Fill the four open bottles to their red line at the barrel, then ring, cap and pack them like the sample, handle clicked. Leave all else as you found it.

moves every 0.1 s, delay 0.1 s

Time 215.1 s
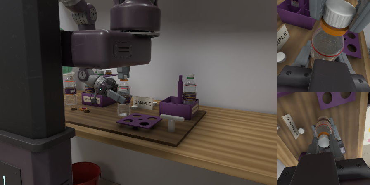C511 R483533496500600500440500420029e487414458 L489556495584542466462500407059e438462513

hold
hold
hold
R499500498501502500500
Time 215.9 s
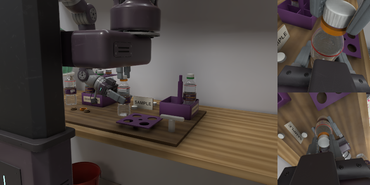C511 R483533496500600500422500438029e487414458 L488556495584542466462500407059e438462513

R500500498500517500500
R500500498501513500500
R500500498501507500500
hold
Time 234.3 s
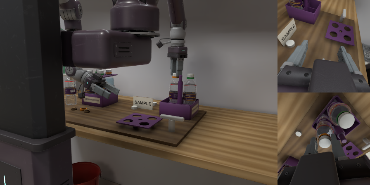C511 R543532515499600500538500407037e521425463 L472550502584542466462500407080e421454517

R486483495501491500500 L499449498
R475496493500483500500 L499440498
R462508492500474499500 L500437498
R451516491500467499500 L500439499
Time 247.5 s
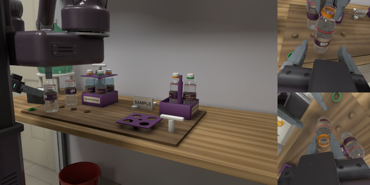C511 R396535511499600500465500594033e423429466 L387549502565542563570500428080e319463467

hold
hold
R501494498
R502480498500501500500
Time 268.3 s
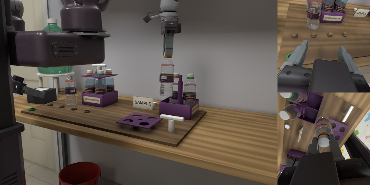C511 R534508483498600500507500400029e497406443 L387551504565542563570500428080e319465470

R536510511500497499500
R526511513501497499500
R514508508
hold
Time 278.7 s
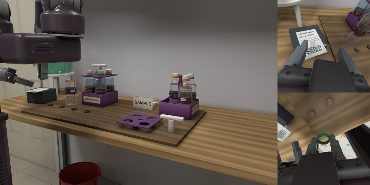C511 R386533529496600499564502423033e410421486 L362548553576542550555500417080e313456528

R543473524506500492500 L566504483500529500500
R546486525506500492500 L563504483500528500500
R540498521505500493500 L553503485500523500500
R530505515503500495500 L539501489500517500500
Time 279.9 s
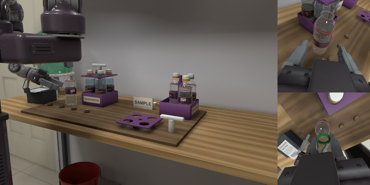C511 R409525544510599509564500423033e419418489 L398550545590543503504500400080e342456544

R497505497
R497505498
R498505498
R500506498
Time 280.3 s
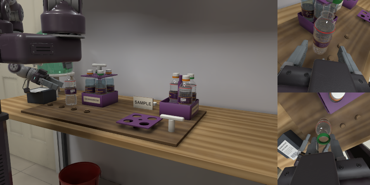C511 R408527544510599509564500423033e418420489 L398550545590542503504500400080e342456544

R500506498
R500506498
R500506498
R501505498
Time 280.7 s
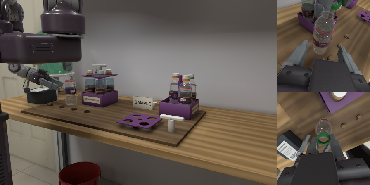C511 R408530544510599509564500423033e418421490 L398550545590542503504500400080e342456544

R502503499
R502501499
R502500499
R502501499498500502500
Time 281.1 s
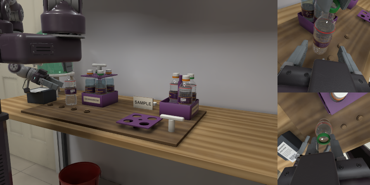C511 R408531544510599509564500423033e418422491 L398550545590542503504500400080e342456544

R502502499494500507500
R501502499491500511500
R501503498490500512500
R500503498491500512500
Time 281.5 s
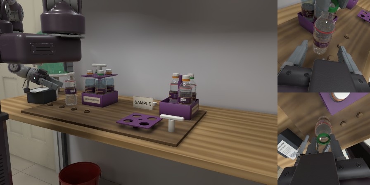C511 R409531545499600499564500423033e423424495 L398550545590542503504500400080e342456544

R499504497492500510500
R499505498494500508500
R500506498497500504500
R500506497
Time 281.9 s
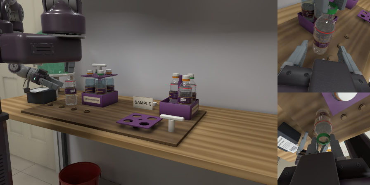C511 R409533545485598488564500423033e426428498 L398550545590542503504500400080e342456544

R500505497
hold
hold
R500501498500500500513
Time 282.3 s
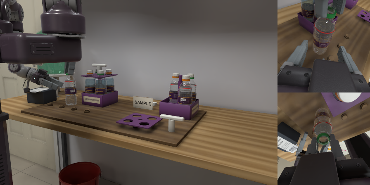C511 R409535544485598488564500423033e426429499 L398549545590542503504500400080e342456544

hold
R500500498
hold
R501499497
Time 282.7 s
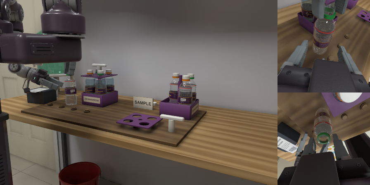C511 R409535545485598488564500423046e426429499 L398550545590542503504500400080e342456544

R501489497
R502475497
R510473495500497500503
R521480492501494500500
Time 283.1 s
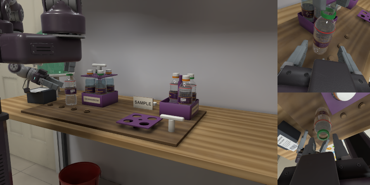C511 R410528544485598488565501424046e428423496 L398550545591542503504500400080e342456544

R536487488502490500500
R550492484502486499500
R557495483502483499500
R560496483502482499500
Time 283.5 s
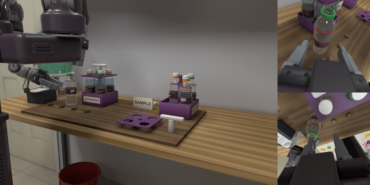C511 R427522539487599489577503436049e438416491 L398550545591542503504500400080e342456544

R561499484502482498500
R562503487503482498500
R562508491503482498500
R562512494503481498500
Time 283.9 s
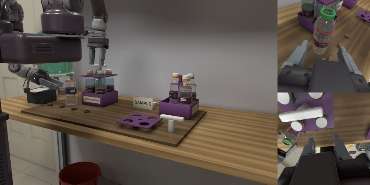C511 R454522534491599490591505459049e451415488 L398549545591542503504500400080e342456544

R561517497503481498500
R559522500503481498500
R557526504503482498500
R555530507503482498500
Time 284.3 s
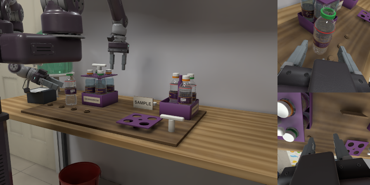C511 R480530534494600493599505487049e465423490 L398549545590542503504500400080e342456544

R552533509504482498500
R551535510504482498500
R550535511504483497500
R548534511504484498500
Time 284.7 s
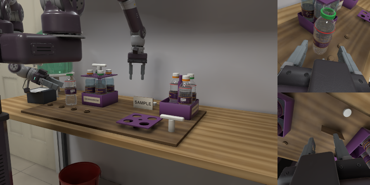C511 R502544539497600496599504514049e478440494 L398549545590543503504500400080e342456544

R541530508503485498500
R531524505503488498500
R518515502502493498500
R506506499
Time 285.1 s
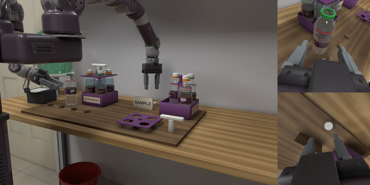C511 R519556543499600499594502533049e485456495 L398550545590543503504500400080e342456544

hold
hold
R499515499501500500500
R499530501502500500500
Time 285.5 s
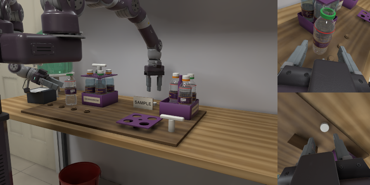C511 R520557544500600499594500534049e486459495 L398549544590542503504500400080e342456544

R499532500
R498526498
R497520496
R496516495
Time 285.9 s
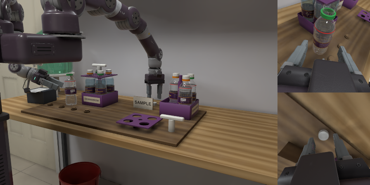C511 R520571545499600500594501534049e486473495 L398550545590543503504500400080e342456544

R496509494e498531500
R496504494
R497501495
hold
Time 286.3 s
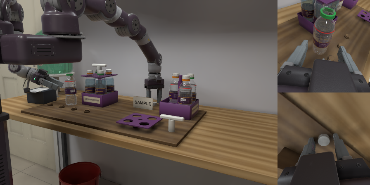C511 R520575545500600500594500534049e486476495 L398549544590543503504500400080e342456544

hold
R496497494500500500476
R496498493
hold
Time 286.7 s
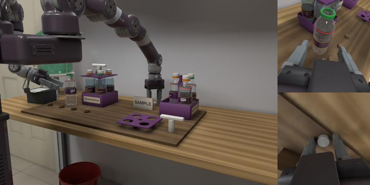C511 R520575545499600500594501534029e486477495 L398549544590542503504500400080e342456544

hold
hold
R496498494500500500493
R496498494500500500504
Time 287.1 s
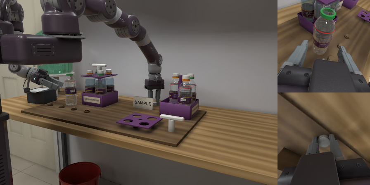C511 R520575545499600500594501534030e486477495 L398549544590542503504500400080e342456544

Re499514501
hold
hold
hold
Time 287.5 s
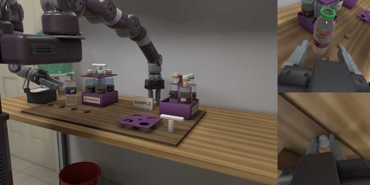C511 R520575545499600500594501534030e486476496 L398549545590543503504500400080e342456544

hold
hold
R495497493
hold
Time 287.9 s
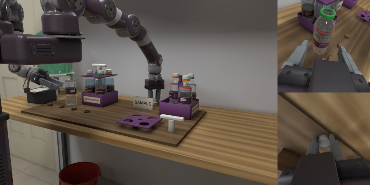C511 R520575545499600500594501534030e486476496 L398549544590542503504500400080e342456544

hold
hold
R494484495501497499500
R490468496501492499500
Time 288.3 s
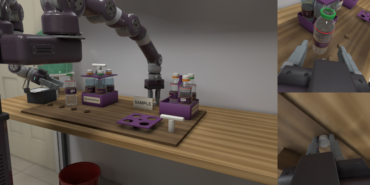C511 R520575545499600500594501535030e486471496 L398550545590543503504500400080e342456544

R482455500500483500500
R473450504500474500500
R469446506499470500500
R468446506499468500500
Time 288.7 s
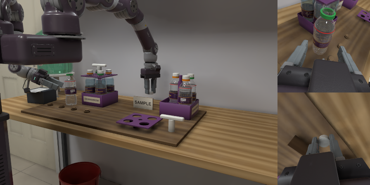C511 R512555547501600502579498561030e480448497 L398549544591542503504500400080e342456544

R468446506499468501500
R467447506499468501500
R463450506499467500500
R458454506499465500500
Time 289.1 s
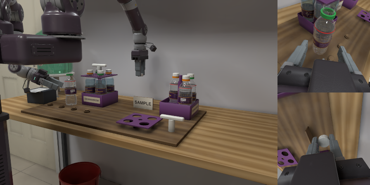C511 R498532551501600501542498591030e470429495 L398549545591542503504500400080e342456544

R453459505499464500500
R449465503499464500500e475487505
R444473502499464500500
R440480501499464501500
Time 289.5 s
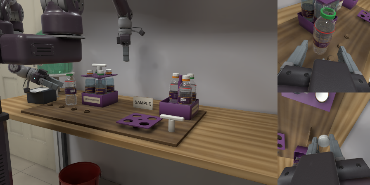C511 R478514554502600501489499599030e456417493 L398549545591542503504500400080e342456544

R438489500499465501500
R437495499500466500500
R437500497500467500500
R437504494500467501500
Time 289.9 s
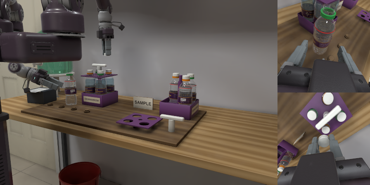C511 R451510555502600501441500581030e442413492 L398550545590542503504500400080e342456544

R438510492500466501500
R440516489500465500500
R444522484499466500500
R450527480499467501500
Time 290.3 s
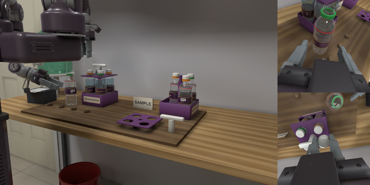C511 R425515552502600501409501541030e429415492 L398550545590542503504500400080e342456544

R463527481500472501500
R476523483500480501500
R488514488500490500500
hold
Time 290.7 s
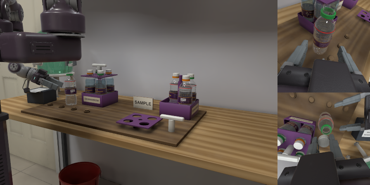C511 R410525545501600501400501506030e422418493 L398550545590542503504500400080e342456544

R500501498500499500500
hold
R500500498
hold
